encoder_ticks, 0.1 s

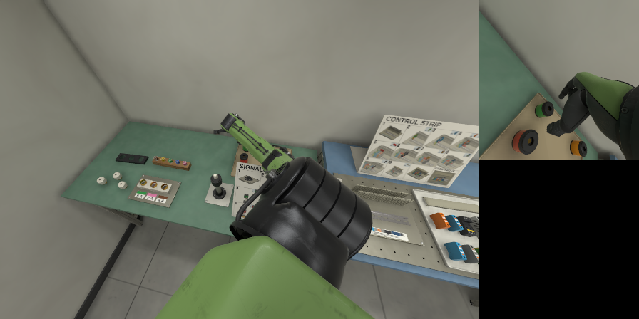R joints 17 38 71 -75 43, 481 -558 156, -22 -15 -96, 57 -82 -1, 41, tips 15 8 125, 15 85 126, 6 43 74, -10 40 66. Torso joints 829. Base. Head -52 54. Camera 95 -58 814, 36 -46 -81, -79 -61 0
2245,2478,2852,1197,2532,41,15,8,125,15,85,126,6,43,74,-10,40,66,829,0,0,2048,1456,2662

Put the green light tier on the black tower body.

2310,2478,2685,1269,2593,41,15,9,125,15,85,126,7,44,73,-10,40,66,829,0,0,2048,1457,2662
